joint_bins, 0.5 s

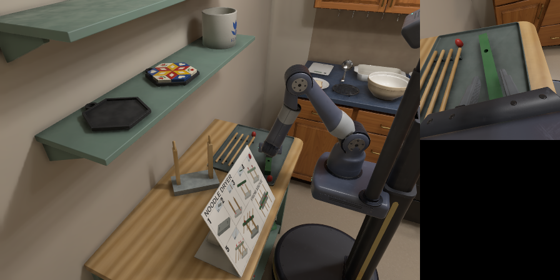R joints -19 51 112 -71 56 -22, 417 -58 922, 18 -76 -62, -97 -23 1, 42. Torso joints 582. Base. Camera 142 1182 1865, 37 -73 -58, -90 -44 -2

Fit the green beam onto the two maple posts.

131 151 121 114 123 147 98 128 128 128 128
